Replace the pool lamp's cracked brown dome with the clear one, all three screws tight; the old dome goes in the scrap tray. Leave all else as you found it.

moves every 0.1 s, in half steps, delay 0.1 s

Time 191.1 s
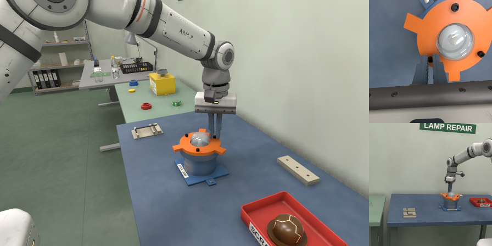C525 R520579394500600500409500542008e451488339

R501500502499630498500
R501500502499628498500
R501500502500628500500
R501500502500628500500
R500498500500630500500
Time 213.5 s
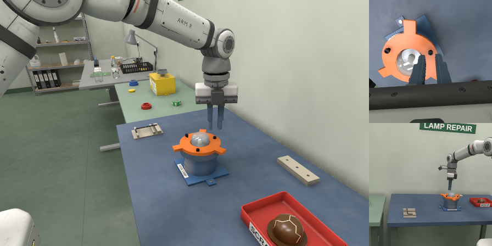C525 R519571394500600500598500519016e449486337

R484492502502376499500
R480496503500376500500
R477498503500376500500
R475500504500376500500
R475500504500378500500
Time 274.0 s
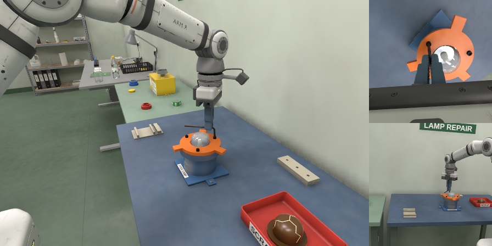C525 R516572396498600496454495411004e449487340

R507502509500576500500
R507502509499578498500
R509502508499574498500
R508502507499558498500
R507502505502540499500
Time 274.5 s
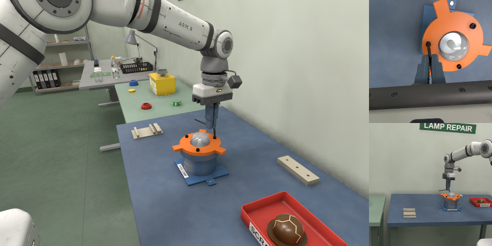C525 R517573398495600498412495453004e451489341

R505502503502530499500
R505502503500528497500
R505502503499528498500
R500500500500494500500
hold
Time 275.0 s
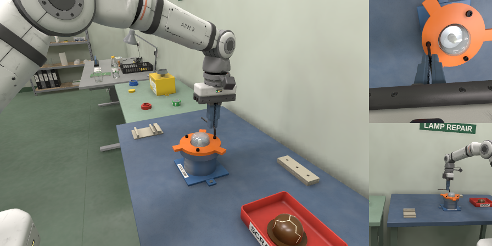C525 R518573398495600499406494467004e452490341

hold
hold
hold
R500500500503498495511
R500500503504498489500
R496500508
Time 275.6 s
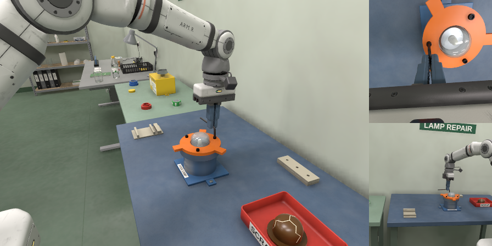C525 R518573398498600500408498462012e450488340

R492500516
R490502526
R487502533
R488502530
R490500523
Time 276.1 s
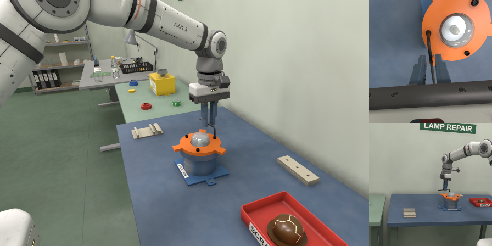C525 R516573404500600500408500462015e449489343

R494500512
hold
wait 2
R500500500500500500485
hold
hold
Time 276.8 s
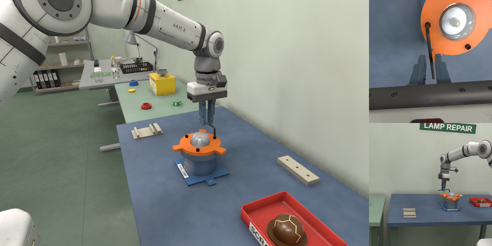C525 R515573406500600500408500462015e449490344

hold
hold
hold
R503500500499506498500
R507500502499516498500
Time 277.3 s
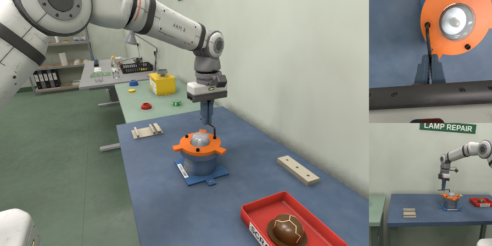C525 R515573406499600500408500462004e449490344

R511500504500526500500
R514500505500530500500
R517500505499530498500
R515500503500530497500
R515500503500530497500
